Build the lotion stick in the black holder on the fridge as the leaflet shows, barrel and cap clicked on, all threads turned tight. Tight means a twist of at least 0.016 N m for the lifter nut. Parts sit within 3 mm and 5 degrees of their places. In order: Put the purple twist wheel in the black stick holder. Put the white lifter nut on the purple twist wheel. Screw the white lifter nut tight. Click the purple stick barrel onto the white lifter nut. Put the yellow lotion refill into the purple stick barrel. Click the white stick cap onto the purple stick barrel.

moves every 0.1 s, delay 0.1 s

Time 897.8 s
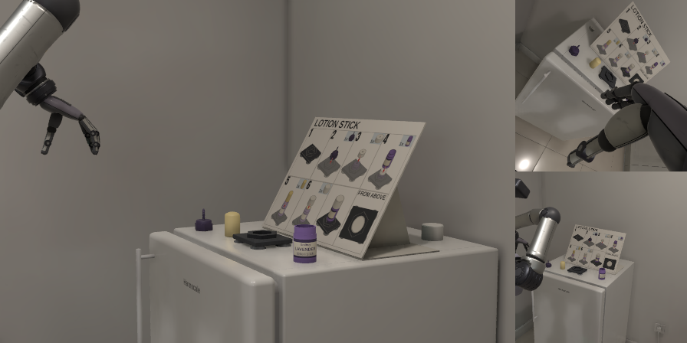C506 R402527647500600500596500528080t513490603i518589604m503590605r489590602e414462576

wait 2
Ri501500500r500491501
Rm501500500r500464495
Ri502500500m502500500r502446473
Rr502455456
Rr502478459
Rr501496477
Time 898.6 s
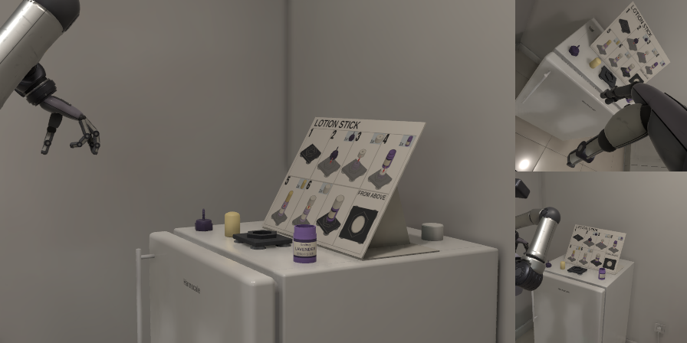C506 R402527648500600500596500528080t513490603i520589604m505590605r491534570e414462576

hold
Rr500500497
hold
R502499503502500499500
R505498506506501499500
R509496511510501498500
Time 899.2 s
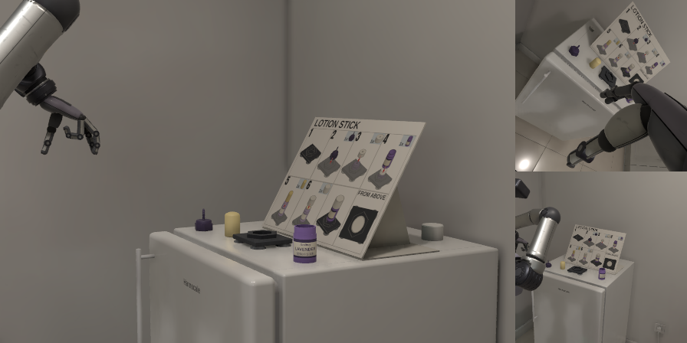C506 R403527648500600501596499528080t513489603i520589604m505590605r491534555e414462576

R513493515514502497500
R516490520518501496500
R519487523523501496500
R520484526526500497500
R520480528529498497500e504498488
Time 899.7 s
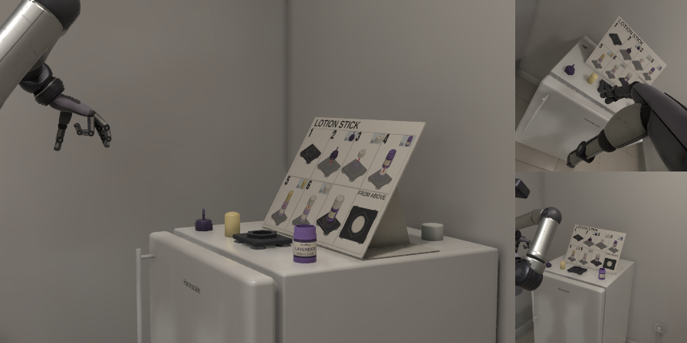C506 R409523656505597525596489525080t513489603i520589604m505590605r491534555e416461573

R519477528531496498500e503497487
R516473528533493499500e503497485
R512472525533490500500e504498484
R507472521531486502500e505498482
R501474516528483504500e505498481
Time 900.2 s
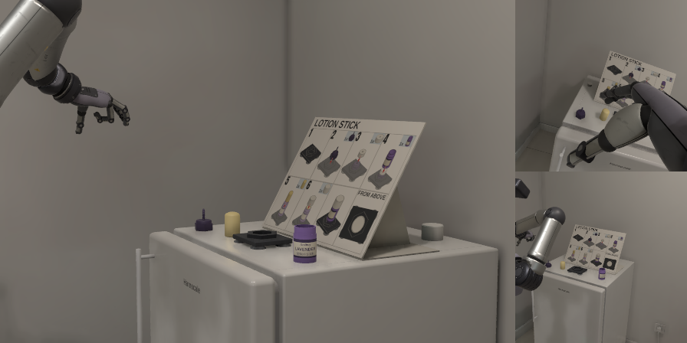C506 R416512669502575566594476524080t513489603i520589604m505590605r491534555e417460567

R495478511524479506500e505499480
R490485504519477508500e506500479
R485494496513474509500e506500478
R482504488506473510500e506501477
R481515479499474511500e505501476
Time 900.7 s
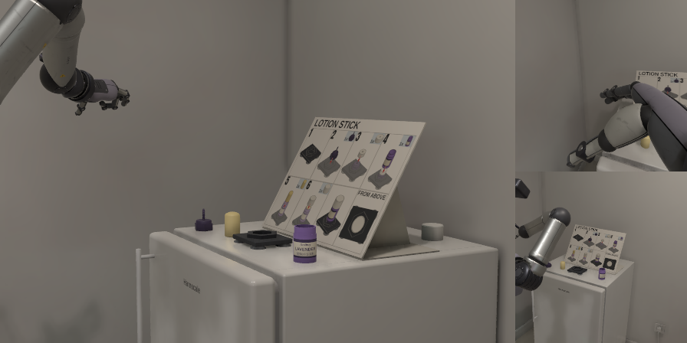C506 R412505673471552581585476546080t513489603i520589604m505590605r491534555e419460559

R484526471491476511500e504502476
R488535462483479510500e504502475
R493544455477482509500e503502475
R500550448471487507500
R509555443467493505500e502503476
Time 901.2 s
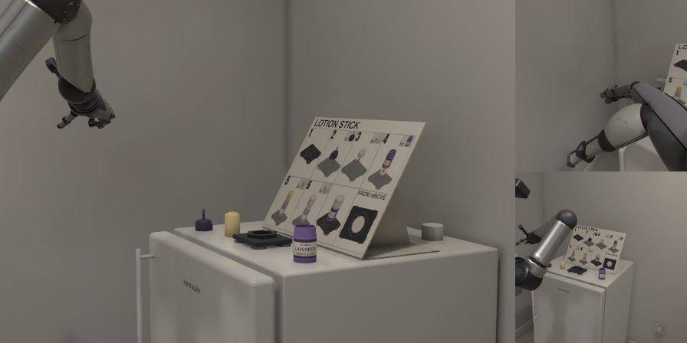C506 R405517657440557557568499573080t513489603i520589604m505590605r491534555e421461548

R517556438465499502500e502504476
R525554435464505498500e501504477
R532551434464510494500e501504478
R538546434466514491500e500505479
R543539436469517488500e500505480
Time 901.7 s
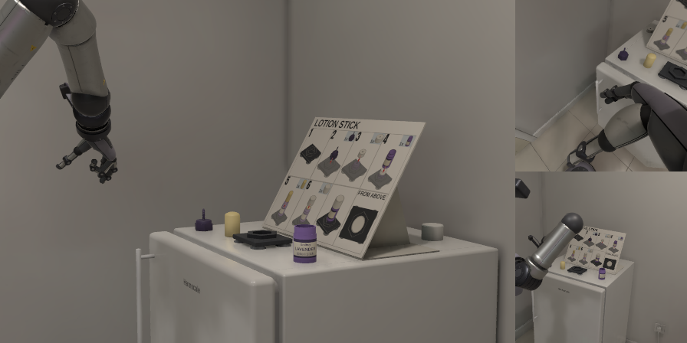C506 R415541630441577524570534562080t513489603i520589604m505590605r491534555e422463538

R545532438472519485500e499505481
R546524442476521483500e499505483
R545518447480521481500e499504484
R544512452484520480500e499504486
R541506458487519480500e499504488
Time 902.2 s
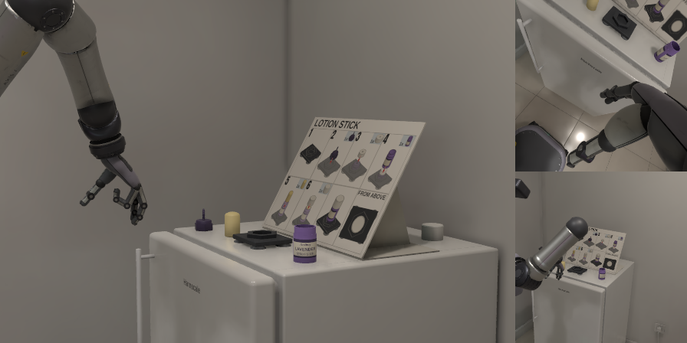C506 R434554604464593507591533525080t513489603i520589604m505590605r491534555e422465530

R536502464490517481500e498504489
R532498470493515482500e498503491
R527497475495513484500e499503492
R522496480497511486500e500502494
R516496485498508489500e500502495
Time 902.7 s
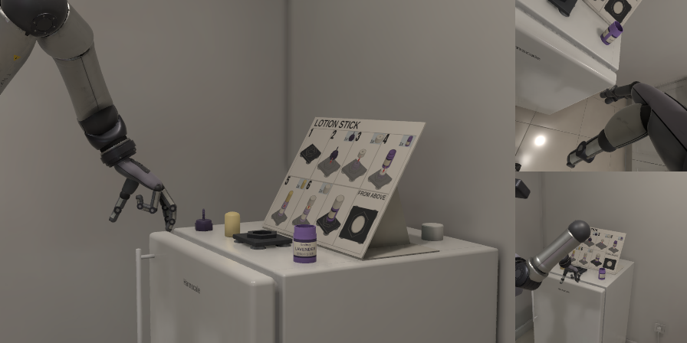C506 R450555589490600501600510500080t513489603i520589604m505590605r491534555e421467526

R511496490499506492500e499501497
R506497495499503495500e500501498
R503499498
hold
hold
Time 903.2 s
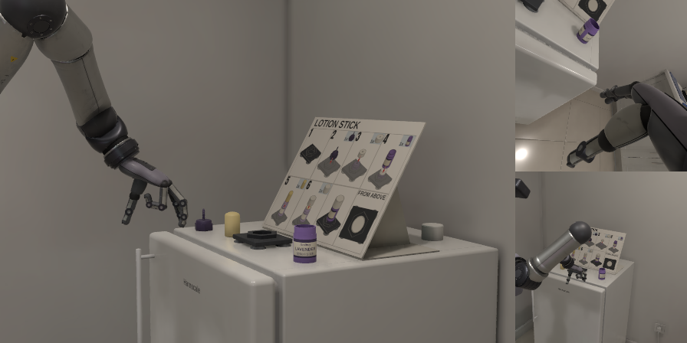C506 R454554585499600500600501493080t513489603i520589604m505590605r491534555e421468524

hold
R499499501
hold
B502503501
B506509504
B512518508
B517527513
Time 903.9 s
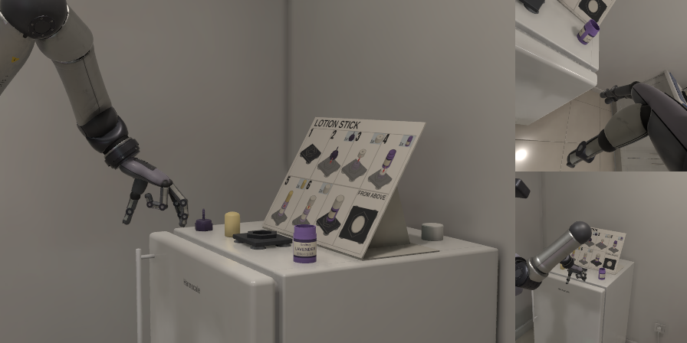C506 R455554588500600501600500494080t513489603i520589604m505590605r491534555e423468530

B522536516
B526543519
B530549521
B533553524
B535556526
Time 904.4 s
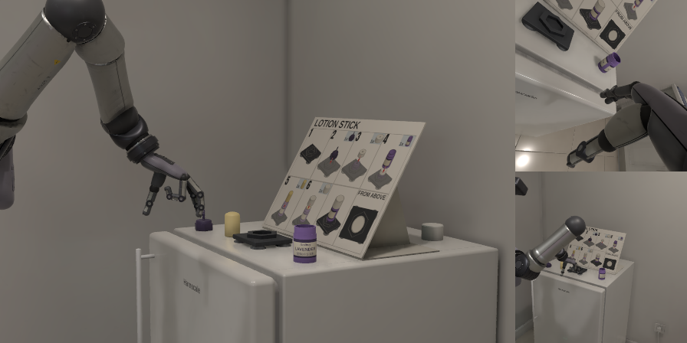C506 R461554620500600500600500501080t513489603i520589604m505590605r491534555e434468562

B536559526
B536560526
B536559526
B534556526
B532553524
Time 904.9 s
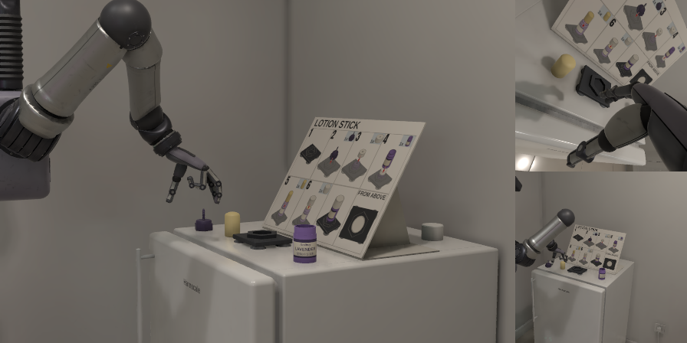C506 R466554667499600500599501511080t513489603i520589604m505590605r491534555e444468605

B530548522
R498499499500500499500 B526542519
B522535516
B517527512
R499499498 B512518508
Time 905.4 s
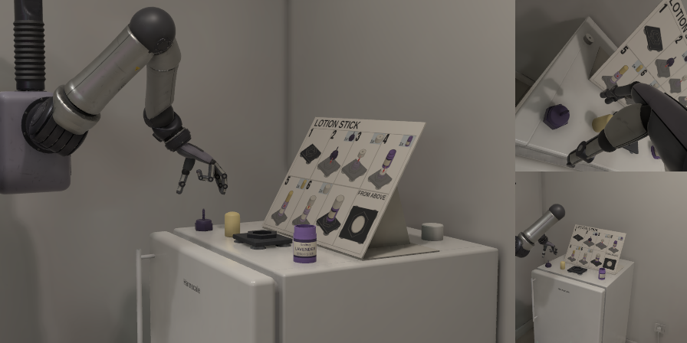C506 R466554701500600500598500518080t513489603i520589604m505590605r491534555e449467636

B506509504
hold
hold
hold
hold
